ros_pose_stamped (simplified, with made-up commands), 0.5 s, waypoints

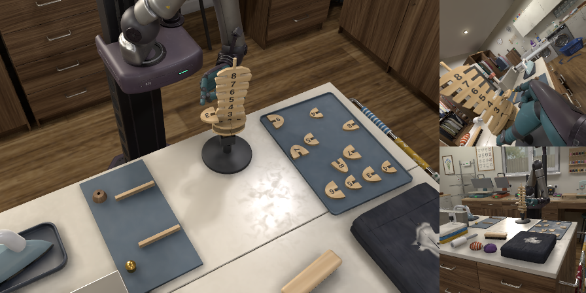R 388 96 1051, 97 -20 -13, -18 -98 13, 72, tips 15 -12 123, 15 106 124, 7 44 74, -10 40 66, -21 40 59. Base. Camera 1211 -395 1950, -57 33 -75, 49 87 1
pose: {position: {x: 0.3878, y: 0.0961, z: 1.0508}, orientation: {x: 0.751, y: -0.027, z: 0.651, w: 0.107}}
gripper: {position: 0.0718}
thumb: {thumb_x: 0.0148, thumb_y: -0.0121, thumb_z: 0.1227}
index: {index_x: 0.0149, index_y: 0.1058, index_z: 0.1236}
middle: {middle_x: 0.0065, middle_y: 0.0436, middle_z: 0.0743}
ring: {ring_x: -0.0102, ring_y: 0.0401, ring_z: 0.0660}
little: {little_x: -0.0212, little_y: 0.0395, little_z: 0.0590}
base: {forward: 0.0000, left: 0.0000, turn_left: 0.000}

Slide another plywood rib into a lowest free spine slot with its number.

pose: {position: {x: 0.4050, y: 0.0774, z: 1.0488}, orientation: {x: 0.714, y: -0.078, z: 0.687, w: 0.109}}
thumb: {thumb_x: 0.0147, thumb_y: -0.0114, thumb_z: 0.1230}
index: {index_x: 0.0148, index_y: 0.1059, index_z: 0.1238}
middle: {middle_x: 0.0065, middle_y: 0.0436, middle_z: 0.0745}
ring: {ring_x: -0.0102, ring_y: 0.0402, ring_z: 0.0657}
little: {little_x: -0.0209, little_y: 0.0396, little_z: 0.0591}
